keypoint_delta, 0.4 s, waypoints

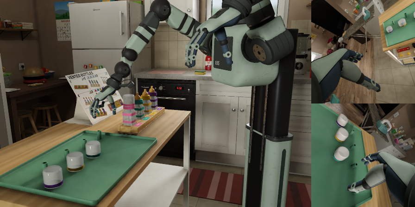R -217 295 1096, 1 100 1, -87 1 -48, 73, tips 13 -4 104, 20 82 105, 5 82 105, -9 34 55. L 121 48 622, 0 100 0, 96 0 26, 81, tips 13 10 103, 18 -89 104, 3 -90 105, -11 -90 102. Base. Camera 442, 0 23 97, 100 1 0

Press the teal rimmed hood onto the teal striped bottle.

R468569406500501504496500494t500500500i500500500m500500500r500500500 L500500500501500500501500500 B500500500
